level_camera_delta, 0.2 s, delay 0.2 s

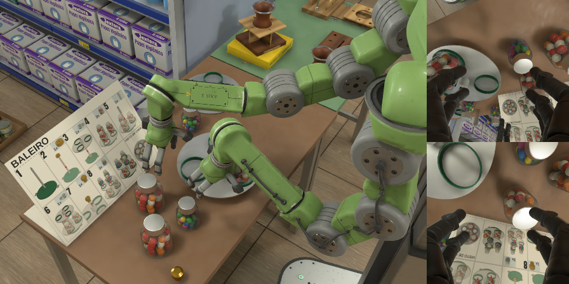R -149 1018 888, -9 99 4, -32 1 -95, 88, tips 19 -52 147, 18 52 147, -18 52 147, -18 -52 147. L 0 1004 784, -16 95 26, -84 1 -54, 87, tips 19 51 146, 18 -52 146, -18 -52 147, -18 52 147. Base. Camera 1197, 0 73 68, 100 0 0

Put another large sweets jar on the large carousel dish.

R461524453502504508501t500500500i500501500m500500500 L432538414495473497501t500501500i500500500m500499500r500501500 B500500500
